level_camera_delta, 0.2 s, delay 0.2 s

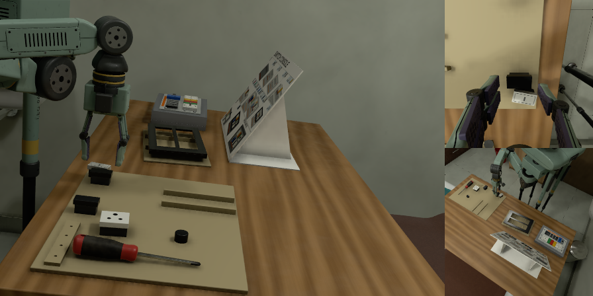R -197 379 1086, 0 100 0, -100 0 -3, 58. Base. Camera 454, 4 29 96, 99 -14 0

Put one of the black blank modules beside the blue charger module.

R500507500499500500500 B500500500
